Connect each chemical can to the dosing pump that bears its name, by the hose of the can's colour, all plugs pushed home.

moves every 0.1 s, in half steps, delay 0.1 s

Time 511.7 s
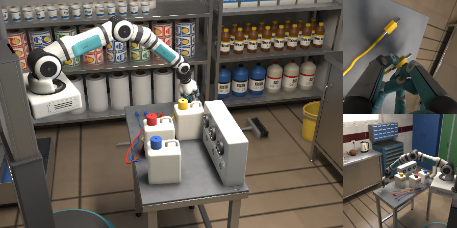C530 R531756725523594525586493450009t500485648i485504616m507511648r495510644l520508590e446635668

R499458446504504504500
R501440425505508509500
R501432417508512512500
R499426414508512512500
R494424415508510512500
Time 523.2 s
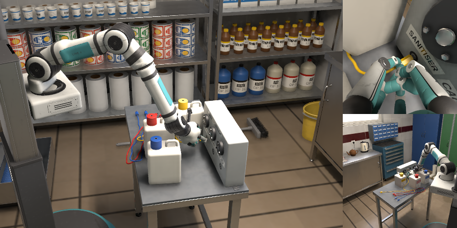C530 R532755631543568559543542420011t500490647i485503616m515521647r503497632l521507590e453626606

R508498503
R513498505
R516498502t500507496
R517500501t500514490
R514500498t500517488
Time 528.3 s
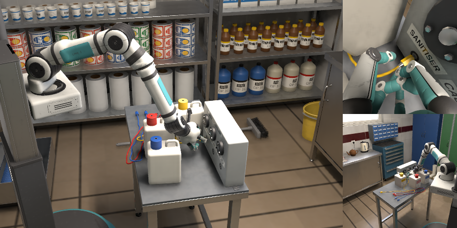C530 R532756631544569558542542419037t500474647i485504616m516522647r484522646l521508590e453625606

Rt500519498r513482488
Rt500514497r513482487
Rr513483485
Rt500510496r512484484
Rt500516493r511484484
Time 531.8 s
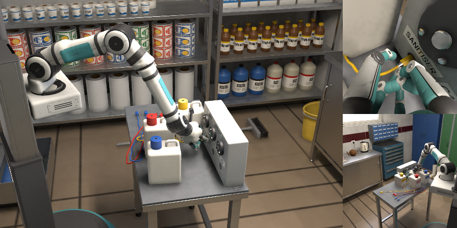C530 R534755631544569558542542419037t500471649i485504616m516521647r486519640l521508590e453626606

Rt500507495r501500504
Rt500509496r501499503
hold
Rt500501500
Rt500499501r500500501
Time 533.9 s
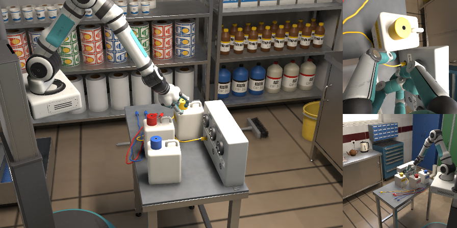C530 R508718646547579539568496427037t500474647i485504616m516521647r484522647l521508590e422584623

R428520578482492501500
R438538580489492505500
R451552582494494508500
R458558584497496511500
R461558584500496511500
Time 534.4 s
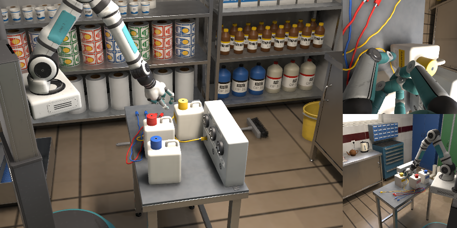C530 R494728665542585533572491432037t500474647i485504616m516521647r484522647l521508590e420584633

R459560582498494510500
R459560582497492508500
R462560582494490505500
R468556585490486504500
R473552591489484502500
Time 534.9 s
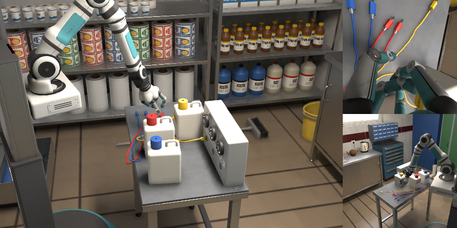C530 R483746691532590531579493439037t500474647i485504616m516521647r484522647l521508590e428596653

R479548586490484501500
R481548573490486501500
R484544550493488501500
R491538528
R495526510500498500500
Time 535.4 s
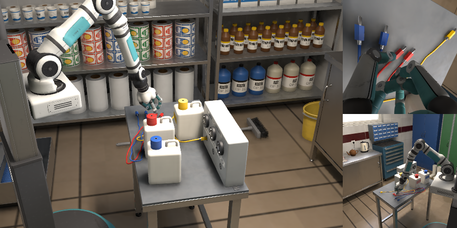C530 R478758708527592527585490448037t500474647i485504616m516521647r484522647l521508590e429605666

R497512500
hold
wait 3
R500498497
R502498496
hold
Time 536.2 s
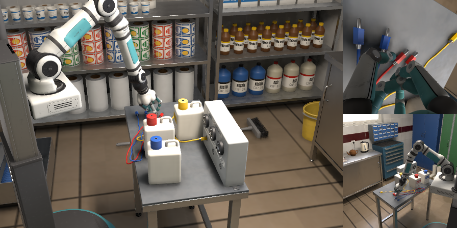C530 R478761709527592527585490449037t500474647i485504616m516521647r484522647l521508590e430608668

hold
hold
R500506500
R501516501499500499500
R503522503
R503520503
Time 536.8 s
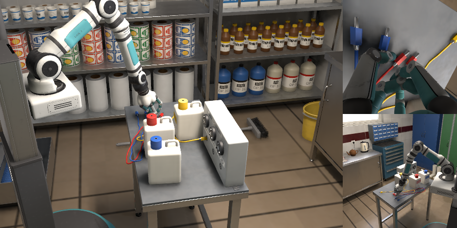C530 R479763709528592526585489449037t500474647i485504616m516521647r484522647l521508590e431610669

R501516501
R501510501
R500506500
hold
hold
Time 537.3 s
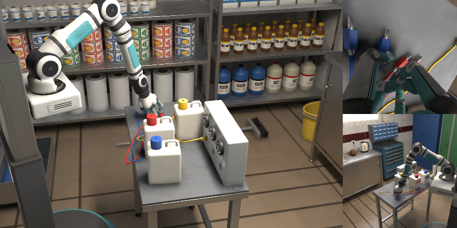C530 R479767710528592526585489449037t500474647i485504616m516521647r484522647l521508590e433614671

hold
hold
Rt500504500m497497500r502498500
Rt500514500m493491501r507490500
Rr511485494
Rm493491500r512484492
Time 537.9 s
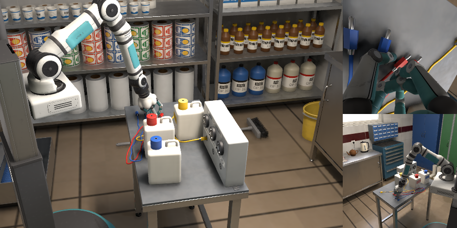C530 R479767710528592526585489449025t500481647i485504616m513517648r487518647l521508590e433614671

Rt500504499m491488496r512483488
Rt500506498r512482485
Rt500511495r511482484
Rt500518490m494493496r510482484
Rt500524485r510482483
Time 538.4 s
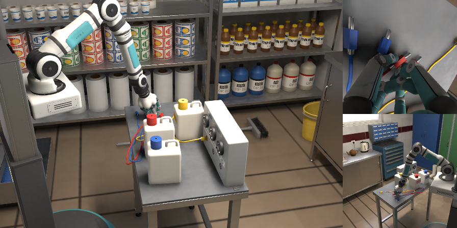C530 R479767710528592527585489449009t500481650i485504616m507508647r495507642l521508590e433614671

Rt500525485m495495497r510482484
Rt500527484m495496497
hold
hold
Rt500505496m494490494
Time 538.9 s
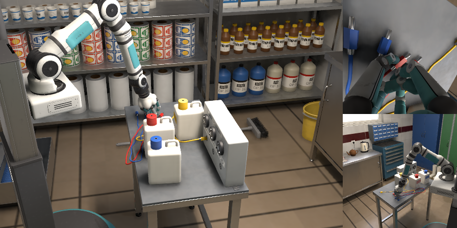C530 R479767710528592526585489449009t500485648i485504616m506510648r495510643l521508590e433614671

Rt500502497
Rt500499498
hold
Rt500509495r510486486
hold
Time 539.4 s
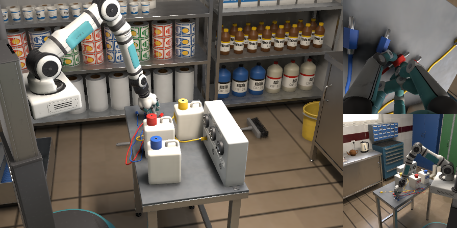C530 R479767710528592527585489449008t500476650i485504616m506504645r495503640l521508590e433613671

hold
R503486492501500499500
R509466480
R515452467504500499500
R520448454506502497500
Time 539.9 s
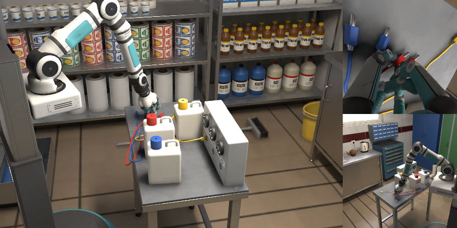C530 R481762708528592527585489449008t500476650i485504616m506504645r495502640l521508590e432609667

R515462461506502497500
R506482483
hold
R500498500
hold
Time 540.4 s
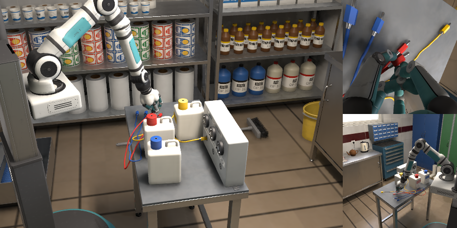C530 R483756702530591530585490448008t500476650i485504616m506504645r495502640l521508590e432605662

hold
hold
R508480473501500499500
R517460445503498497500
R522448421506496497500
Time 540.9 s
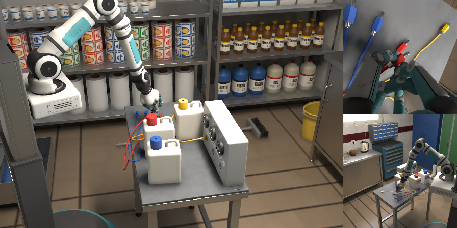C530 R484755700530590530585489448008t500476650i485504616m506504645r495502640l521508590e432604661

R523442410507496496500
R521440406507496496500
R519438406509494495500
R521438409509492495500
R526438410510490493500
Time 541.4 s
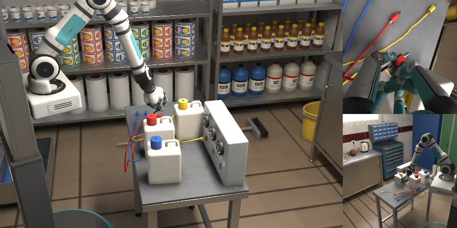C530 R491738675532586539587489451008t500476650i485504616m506504645r495502640l521508590e428590637

R533438412509490495500
R537442411507492496500
R542448411506492497500
R545454408504494499500
R548462405503498503500
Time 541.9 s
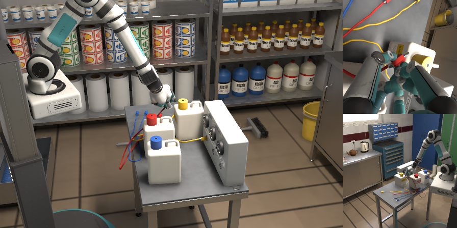C530 R501722651532582548590489457008t500476650i485504616m506504645r495502639l521508590e424586622

R548470403503502506500r510488487
R548482400503508509500
R548492400500512511500t500513494
R547502401500516514500r510491490
R547510401502520517500
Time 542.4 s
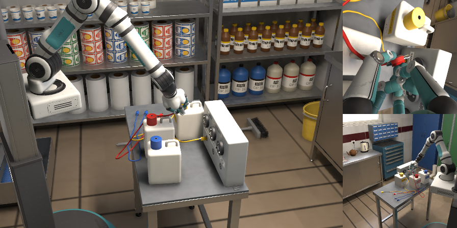C530 R515717625529583547587498451009t500474650i485504616m504505645r495499638l521508590e429592610

R544520401505524517500
R541528404505526517500
R538538406505530517500
R535548409508534517500
R532560415512536516500
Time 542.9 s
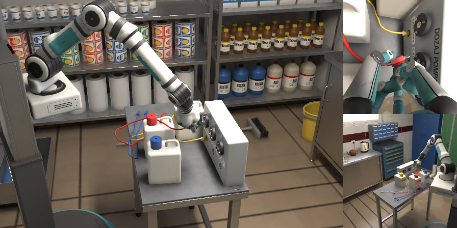C530 R526724601525585545574513434009t500474650i485504616m504505645r495500638l521508590e437603600

R529568420517538515500
R526574426518538513500
R526578432519538512500
R524576444518534510500
R524568458515530508500
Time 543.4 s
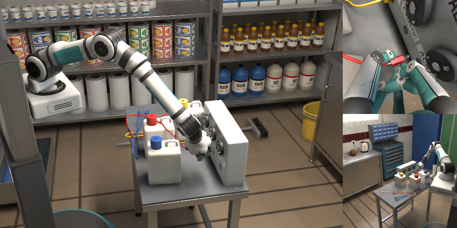C530 R535745578530581550541536416009t500474650i485504616m504505645r495499638l521508590e447633584

R525550477511520503500
R524530491507512502500
R514512498
R503502500
hold
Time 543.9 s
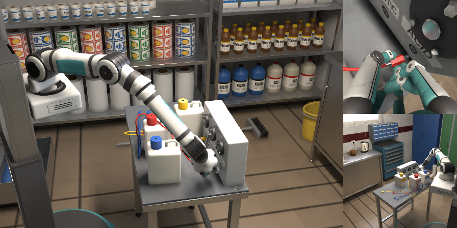C530 R541755573533579552528544415009t500474650i485504616m504505645r495500638l521508590e449645581

hold
hold
hold
R497496503
R496496504
hold
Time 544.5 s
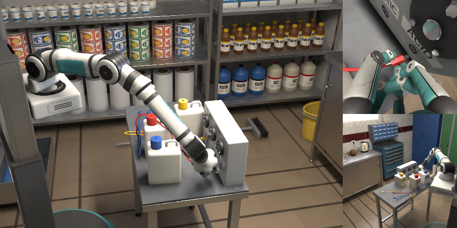C530 R541755574534579552528544415009t500474650i485504616m504505645r495500638l521508590e449644581

hold
hold
R504500502503490492500
R511502500503478483500
R514504500503474480500
R514500500502476482500
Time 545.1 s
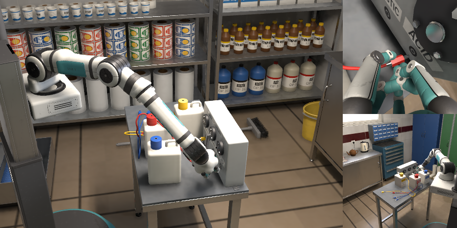C530 R543756574534575556540543419009t500474650i485504616m504505645r495500638l521508590e449651580

R513498502500486489500
R511498503
R513498505
R511498503
R513496502501500499500
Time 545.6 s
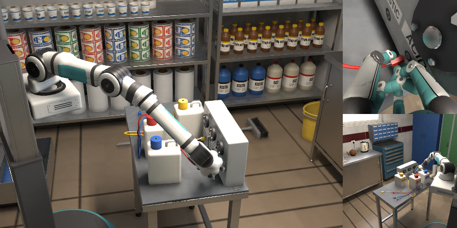C530 R546756575533573560550540423009t500474650i485504616m504505645r495499637l521508590e449657580

R514496503
hold
hold
R506498503
R501498501
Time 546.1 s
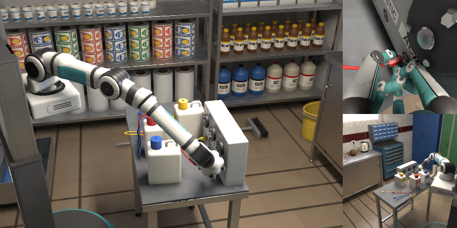C530 R547756575534572561550541424009t500473651i485504616m503504645r494498637l521507590e449660580

Rm497496497
Rm496494496r510493491
hold
hold
R501496501500504494500
R500496500502510487500m496493495
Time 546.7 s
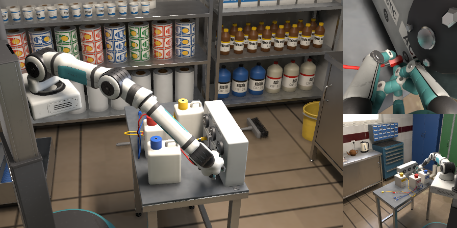C530 R547756575534572561550540424009t500473651i485504616m504504645r495498637l521507590e449658580

R499496499502514484500m495493495
R494498497502512487500
R497498497500510492500
R497498497500508494500
R499496499499504496500
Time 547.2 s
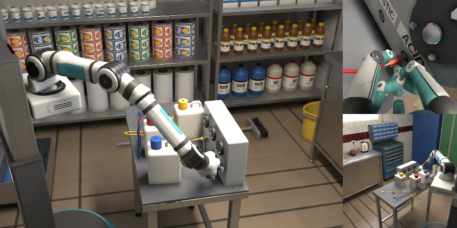C530 R547756574547567558547537420009t500473651i485504616m505503645r495499637l521508590e448651579

hold
hold
R504496499500500497500
R508496500500498494500
R513496502500498494500
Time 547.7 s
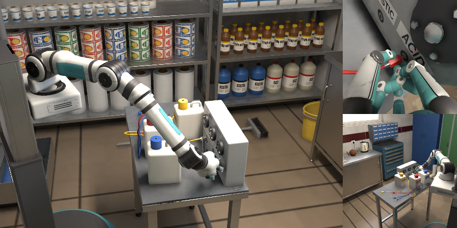C530 R547756574549565558548536420009t500473651i485504616m505503645r495498637l521508590e448652579

R513496502
R507500502
R507498504m495495496
Rm495496496
hold
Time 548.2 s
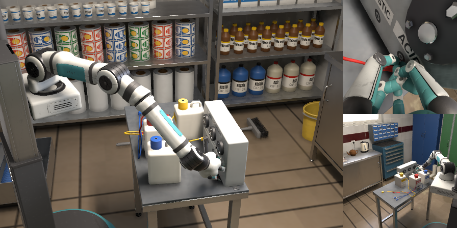C530 R549756574550564558549535420000t500485645i484502615m503500644r497495633l521507590e448654579

R498498504
R493498504
R494498503
hold
Rm494494495
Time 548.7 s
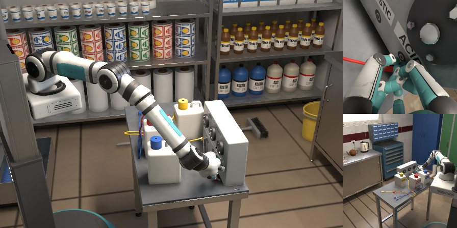C530 R549756574550564558549535420000t500485645i484502615m504501645r498495633l521507590e448652579

Rm494494494
R496496501501502501500m494493494
R487494498507510507500
R479492495514518515500m494493494
R475492494519526520500
R476494495522532526500
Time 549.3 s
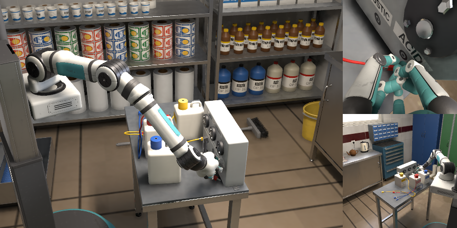C530 R545755573550564558535546418001t500485645i484502615m505500645r498495633l521507590e447649578

R477494496525538529500
R480494497527540529500
R482496495529542531500
R483498494529544533500
R485498495529542533500
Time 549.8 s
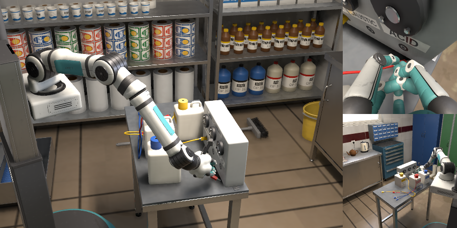C530 R541754572553565555493568427001t500485645i484502615m505500645r498495633l521507590e446644577

R487498498529540531500
R487500498527538529500
R490500498523534528500
R492500497519530523500
R493502498516524518500
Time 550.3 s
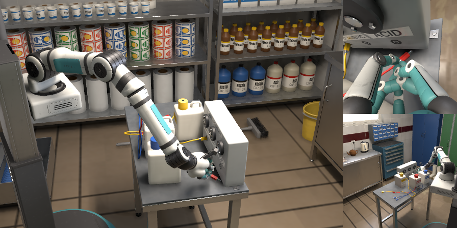C530 R538755571554567552448574458001t500485645i484502615m505500645r499495633l521507590e445640577

R494500500510514510500
hold
hold
hold
Rt500489501m503511502r493516512
Rr492518511
